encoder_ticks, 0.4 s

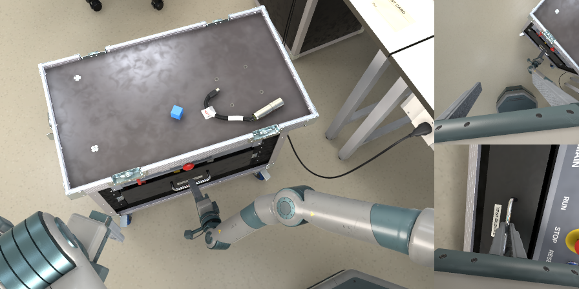R joints 53 12 -123 41 15 -69 51, 739 -366 66, 62 -67 -42, 26 -32 91, 10. L joints 117 -4 -86 26 100 -115 33, 723 39 798, 0 0 -100, 0 -100 0, 128. Torso joints 393. Camera 539 32 1485, 11 -38 -92, -94 -33 2
2652,2181,654,2514,2215,1262,2629,10,3383,2003,1075,2339,3189,736,2423,128,393

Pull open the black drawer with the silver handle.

2658,2176,638,2638,2221,1143,2667,0,3382,2009,1077,2353,3191,737,2432,128,394
